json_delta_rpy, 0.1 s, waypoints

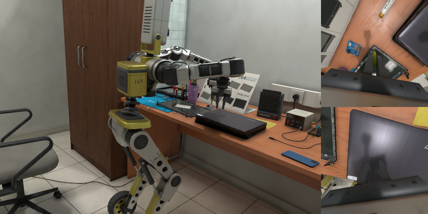R 458 -143 856, 4 4 -100, 62 -79 0, 26. L 571 59 859, -1 3 -100, -81 -59 -1, 10. Base. Camera -671 -1324 1320, 49 82 -29, 86 -50 4

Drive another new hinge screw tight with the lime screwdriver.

{"right": {"position": {"x": -0.2, "y": -0.8, "z": 0.1}, "rotation": {"roll": -0.1, "pitch": 0.3, "yaw": 0.2}}, "left": {"position": {"x": -0.2, "y": 0.1, "z": -2.0}, "rotation": {"roll": -1.0, "pitch": 1.1, "yaw": -40.7}, "grip": 0.00}, "base": {"forward": -0.1, "left": 0.0, "turn_left": 0.0}}
